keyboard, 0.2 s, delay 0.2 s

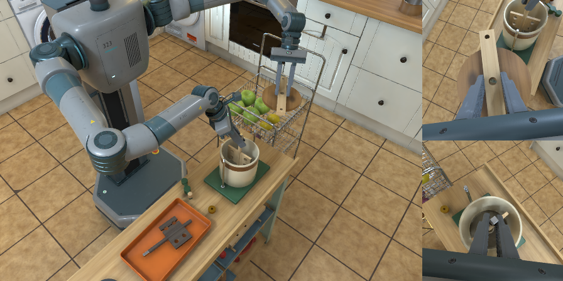R 110 881 780, 50 86 4, 8 0 -100, 13. L 278 809 975, -8 88 -48, -98 1 18, 32. Base. Camera 1090, 0 75 67, 100 0 0

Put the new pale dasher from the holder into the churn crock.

R> d1 f5 x12 L> x32
